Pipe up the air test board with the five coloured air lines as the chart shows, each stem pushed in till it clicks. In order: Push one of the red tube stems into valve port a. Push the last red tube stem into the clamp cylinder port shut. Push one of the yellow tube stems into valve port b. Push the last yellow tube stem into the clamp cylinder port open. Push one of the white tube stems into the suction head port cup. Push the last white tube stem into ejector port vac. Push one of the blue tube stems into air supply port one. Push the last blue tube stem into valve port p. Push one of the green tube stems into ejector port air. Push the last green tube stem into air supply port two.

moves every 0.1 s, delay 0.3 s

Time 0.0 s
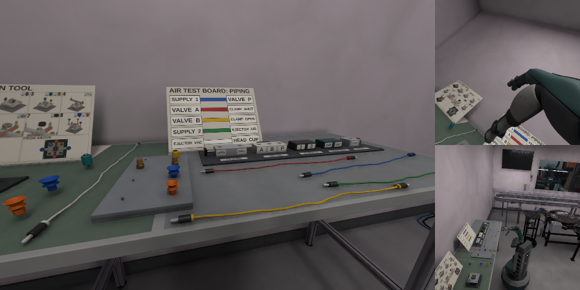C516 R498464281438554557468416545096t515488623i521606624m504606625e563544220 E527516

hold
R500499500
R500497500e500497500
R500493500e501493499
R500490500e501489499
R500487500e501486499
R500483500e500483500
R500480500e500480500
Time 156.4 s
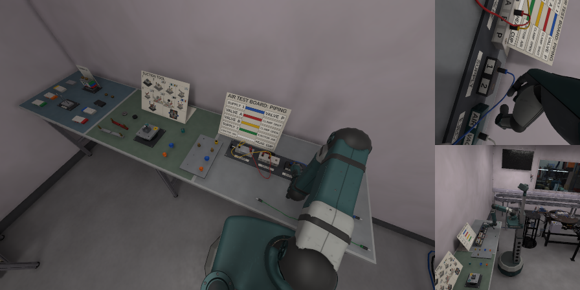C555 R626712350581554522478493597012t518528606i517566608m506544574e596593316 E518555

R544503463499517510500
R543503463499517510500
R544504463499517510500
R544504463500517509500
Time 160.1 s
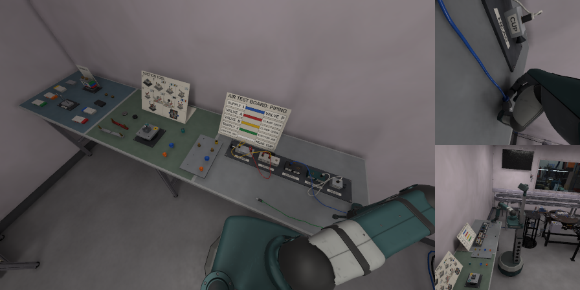C555 R687733294543585469556501583002t517534606i518559607m506544574e629601276 E518555

Rt501519489m500500497
Rm500500497
Ri504481488m500500497
R500500500
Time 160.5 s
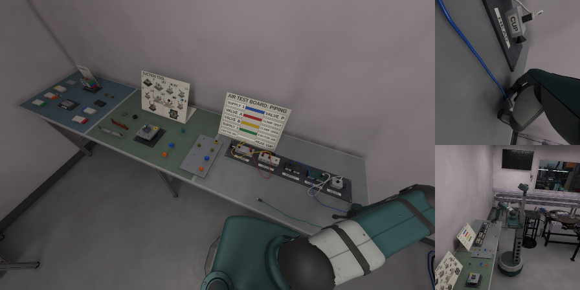C555 R687733294543585469556502583001t519535605i519559607m506544570e629601276 E518555

R500491501501501500500m500500497
R500480504502501500500
R500467513505503501500t501516491i504484490m500500497
R499460522510505501500t500512493i503487492m500500497
R496460529513507502500t500508496i502491495m500501498
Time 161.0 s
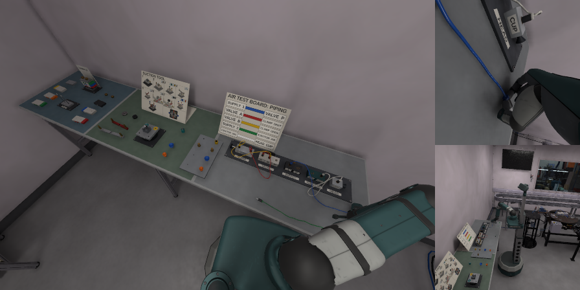C555 R687732294543585469557501582001t519535606i518558608m506544566e628600276 E518555

R491464532516508503500t500509495i502490494
R481471532517508504500t500508495
R470478529518508504500t500509495
R460486526518507504500t500511494i502488493
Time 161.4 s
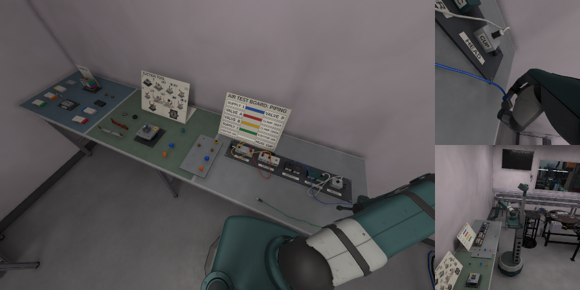C555 R686717302540589478562492578001t518535606i518558608m506544562e624587279 E518555

R453493523517506504500t501514493i503486491
R449497520516504505500t501516492i504484490
R448498519516504506500t501517490i504483488
R448499519517503507500t502519488i505481486
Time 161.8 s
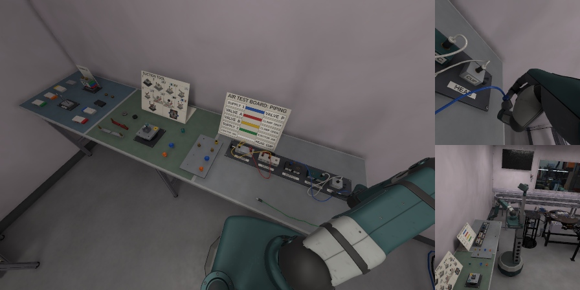C555 R675707315534594497571477566002t518535606i518558608m506545562e618578284 E518555

R448499519517502507500
R447499519516501508500t502520488i505480486
R448499519516501508500
R448500520516500509500
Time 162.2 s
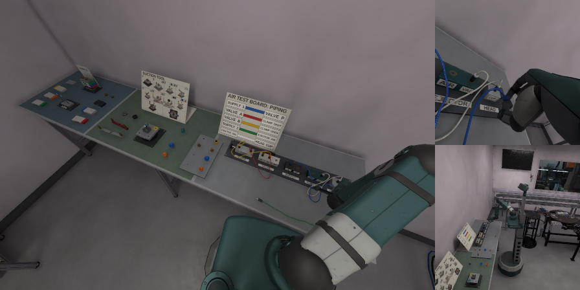C555 R653706324526595518577468555001t518535606i518558608m506545562e613577292 E518555

R448500520516499510500
R448499520516498511500
R448500520515498511500
R450500522515497512500
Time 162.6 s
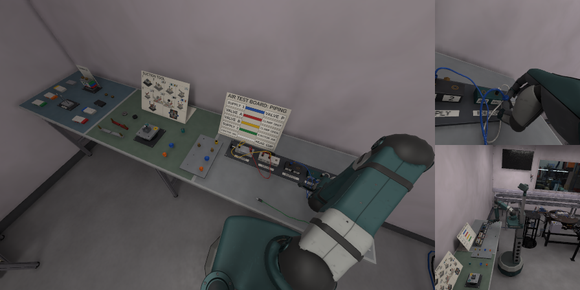C555 R631705333516590539582465546001t519535606i518558608m506545562e607580301 E518555

R454501524515497513500
R464501529514498514500
R475502535513499514500
R489504543513501515500t501519489
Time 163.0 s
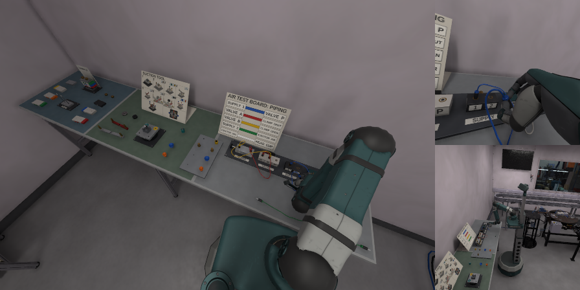C555 R610705342501581559586469541001t519535606i518558608m506545562e598586312 E518555

R501506548513503515500t500517490i504483488
R507507549512504514500i504482488
R509508545510504513500t501520488i505481486
R508510535508503510500i505480485
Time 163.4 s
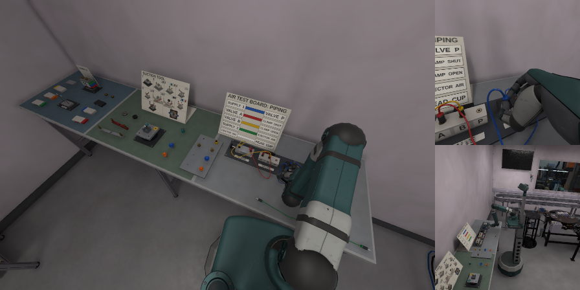C555 R599705357486566573591480536001t519535606i518558608m506545562e589591320 E518555

R506511524505502507500
R504508512503501504500
R503503503
Rt501519489i504481486
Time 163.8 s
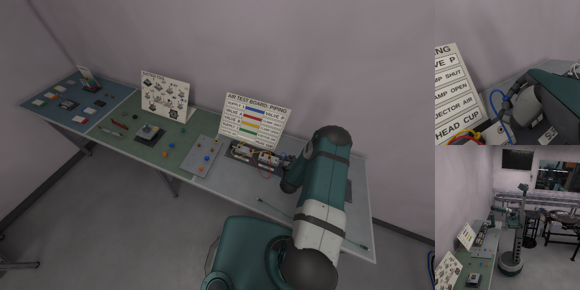C555 R601708376479551584595492529001t518535606i518558608m506545562e586598323 E518555

Rt500515492i503484489m500501499
Rt500511495i503487492
Rt500509496i502489493
Rt501508497
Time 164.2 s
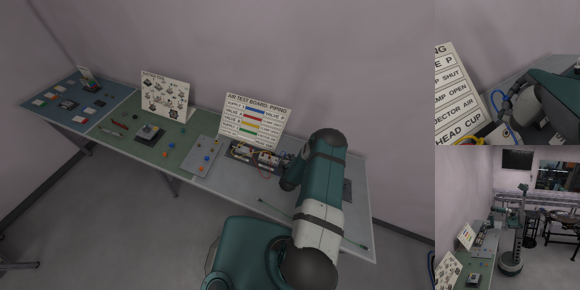C555 R602710379478548585596495528001t518535606i518558608m506545562e586601324 E518555

Rm500500501
R500500500500500500500
hold
R499500500500500501500
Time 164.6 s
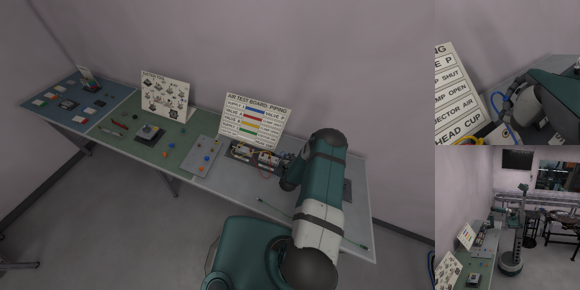C555 R602710379478548585596495528001t516535606i521557608m506546561e586601323 E518555

R495501500499501505500
R490502501499501509500t503508496m500499500
R487504501499502511500
R485505501499502513500
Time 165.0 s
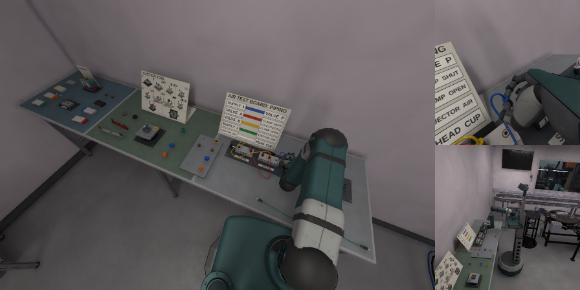C555 R602710379478548585596495528001t516535606i523557608m506546562e586601323 E518555

R486507501499502512500
R489508501499502510500
R493510500499501506500
R497510500t503509497
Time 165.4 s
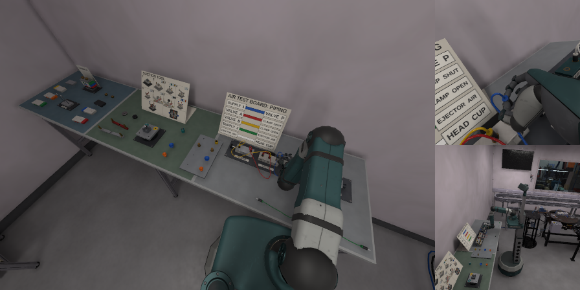C555 R597711379473545585596511525001t516535606i523557608m506545562e583600324 E518555

R499506500
hold
hold
hold
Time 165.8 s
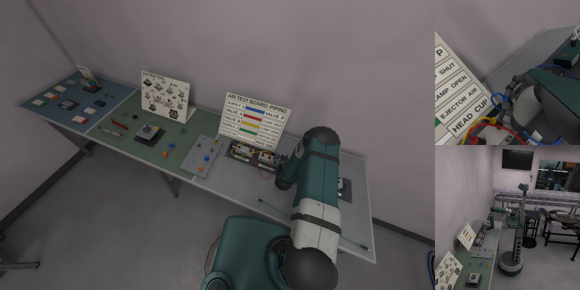C555 R594715380470543585595520524001t517535606i523557608m506545562e581602326 E518555

R500504499t504509496
R500507499500500501500
R500508500499501502500
R500506501498501503500
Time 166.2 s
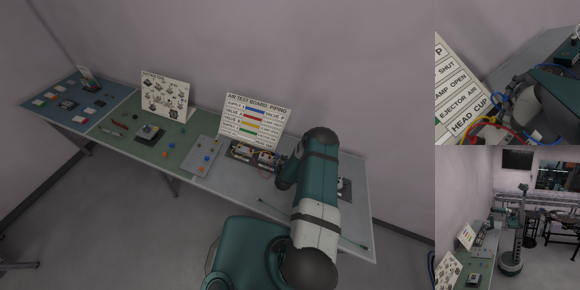C555 R593716380470543585595520524001t517535606i523557608m506545562e581602326 E518555

R500505500t502510496i499488493
Rt501512495i499487491
Rt501514494i501485490
Rt501516493i504483488
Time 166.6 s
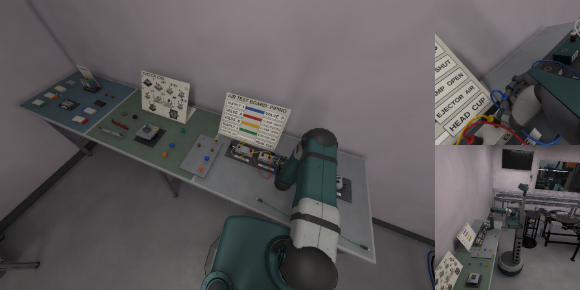C555 R594718380470543585595522523001t520535606i523557607m506545562e581604326 E518555

Rt501517491i505481486
R499503498500500501500t501518490i505479484
R499502498
R498496498
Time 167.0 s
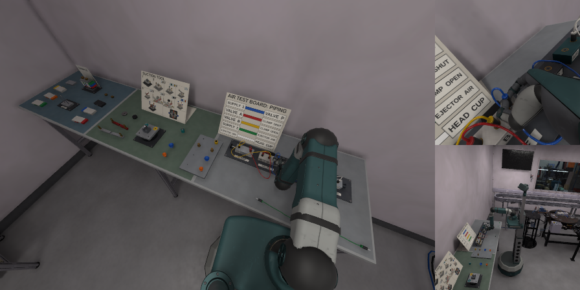C555 R594718380470543585595523522000t521536605i519558608m506545562e581604326 E518555

R498490498t500518491
R500490500t500517492i505481486
Rt499513495i504484489m500501499
Rt499508497i503487491
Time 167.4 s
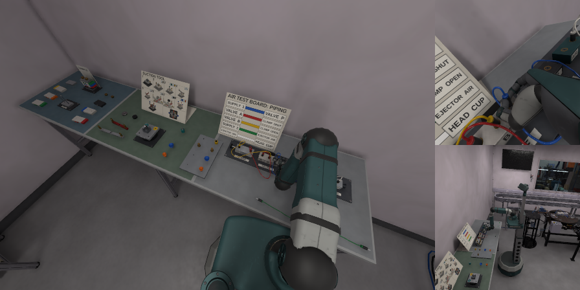C555 R593718380470543585595523522000t522536605i518558608m506545562e581603326 E518555

Rt498506498i502489492
R500499500500500500500
Rm500499501
hold
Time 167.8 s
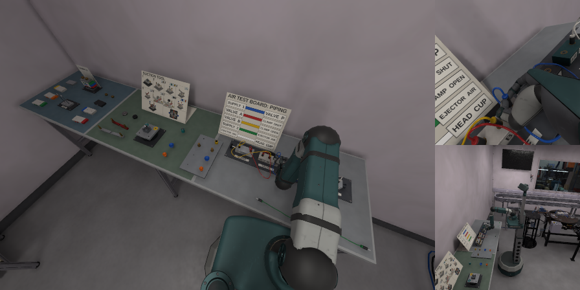C555 R593715380470543585595523522001t521536606i518558608m506546562e581601325 E518555

R500501500
R503504502
R506506504500501500500
R505507503500500499500
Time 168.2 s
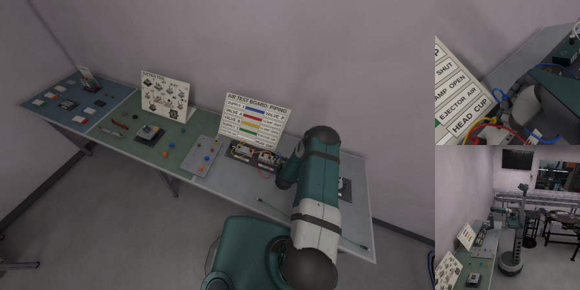C555 R594715380470543585595523522001t520535606i518557608m506545562e581600325 E518555

R502507500501499498500
R499505499503498494500
R498503498504497491500
R498502498505496489500
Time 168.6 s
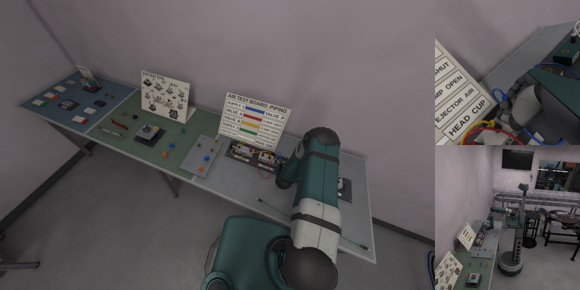C555 R595717381470543585595523522001t520535606i518557608m506545562e582603325 E518555

R497502498505496488500t499511496i503487491
R497503498505496488500t498513494i503486489
R497503498504497490500t499515493i504484488
R498502499503498494500t499517491i504482486
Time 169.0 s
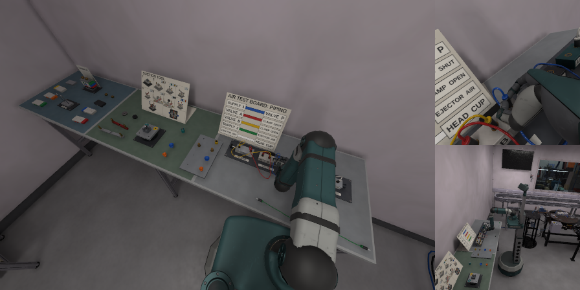C555 R595718380472542586596510527001t520535606i518557608m506545562e582608326 E518555

Rt499518491i504480485
R500501499500500500500t500519490i505480484
R500501499
hold
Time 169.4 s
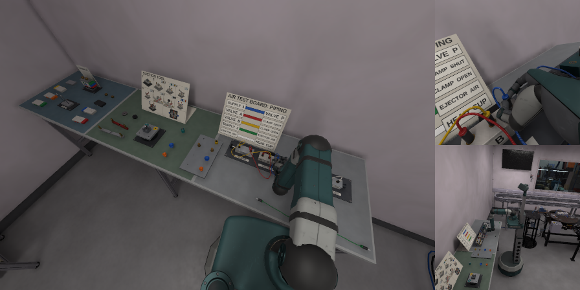C555 R594719380474541587595495531001t520535606i518557608m506545562e582613326 E518555

R499502499
R499504499
R498507499
R498509499
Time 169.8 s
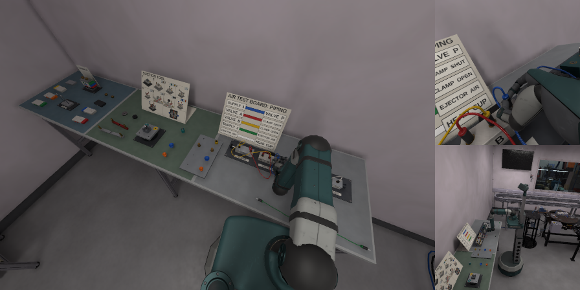C555 R594719380474541587595495531000t520536606i518558608m506545562e582613326 E518555

R498509498
R498511498
R498512498
Rt500519488i504480487
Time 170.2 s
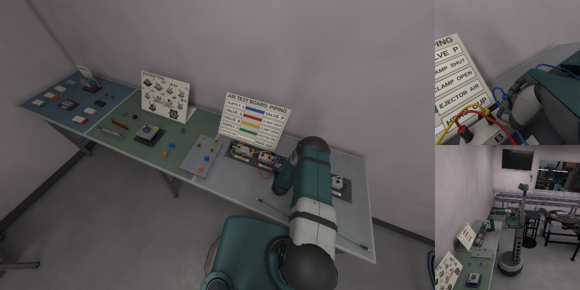C555 R594720380474541588595495531000t520536606i518558608m506545562e582615326 E518555

hold
hold
R500504499
R501501500
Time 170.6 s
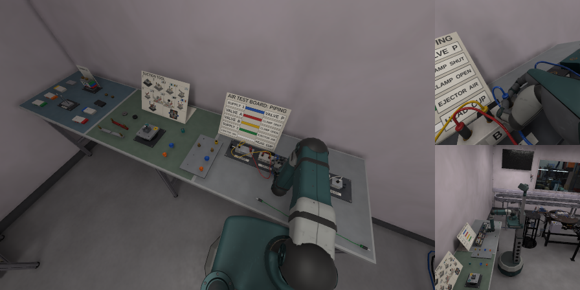C555 R594722380474540588595494531000t521537605i519558608m506545562e582617327 E518555

R501499500
R500497500
R500497500t500520487i504479485
hold
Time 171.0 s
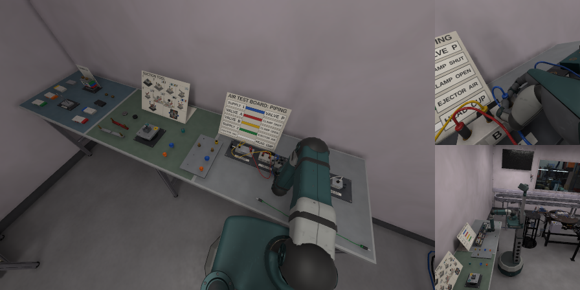C555 R594721380474541587595495531000t521536605i519558608m506545562e582616326 E518555

hold
Rt500518489i504481487m500500501
Rt499508496i502491493m500499505
Rt498497501i500504498m500498508
Rt497492501i499508499m500500506
Rt497491501i498509500m500500506
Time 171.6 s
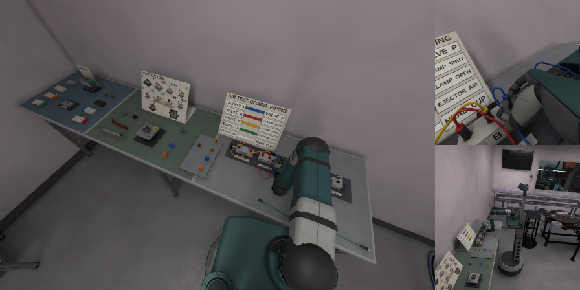C555 R594721380474541587595495531000t520536606i518558609m506545563e582615326 E518555

Rt498492501i499506501m500500505
Rt500497500i500502500
Rt500500499i500499500
hold
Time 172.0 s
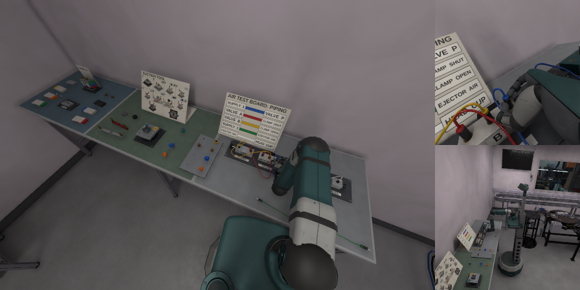C555 R594721380474541587595495531010t518530607i518565607m506544571e582615326 E518555

Rt500501500
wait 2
R502494491500501500500t500499500i500501500
R504487482500502500500
R502480472498502499500i500501500
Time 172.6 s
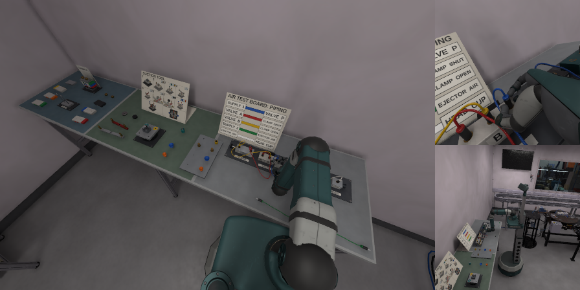C555 R594721380474541587595495531012t517528607i517566608m506543574e582615326 E518555

R496478465496501498500
R487485458492499497500
R480496454489497496500
R477503452487496495500
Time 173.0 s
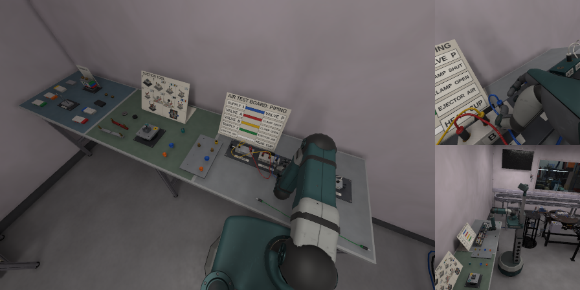C555 R594715371476543587596495529013t517527607i517567608m506543574e584610325 E518555

R476505453485494495500
R476505454484493495500
R476506455483492495500
R476506455484491495500
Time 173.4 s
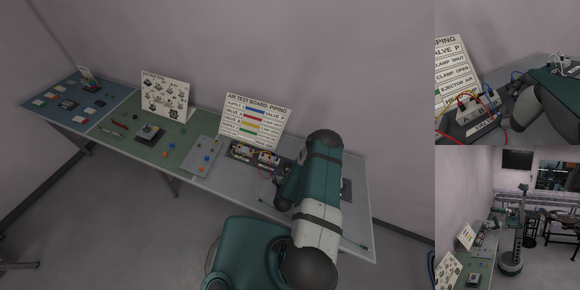C555 R587714351476558577594494534013t517527607i517567608m506543574e585603324 E518555

R476506454485491495500
R476508454486491496500
R477510456487492497500
R481513465491494498500
